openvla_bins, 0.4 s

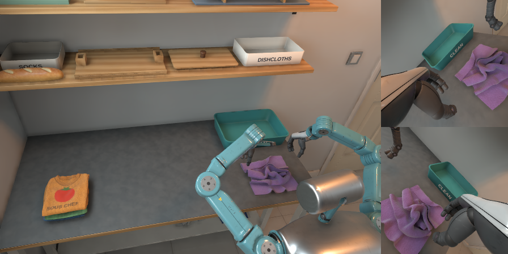R 515 123 1404, -4 88 47, -39 -44 81, 42, tips 15 19 124, 21 75 125, 4 75 125. L 263 153 1343, 0 88 47, 11 47 -88, 41, tips 15 -19 124, 21 -75 125, 4 -75 125. Base. Camera 1950, 7 -76 -64

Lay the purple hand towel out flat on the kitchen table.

128 128 128 128 128 128 111 128 128 128 128 128 128 128 128 128 128 128 128 128 128 128 110 128 128 128 128 128 128 128 128 128 120 110 124
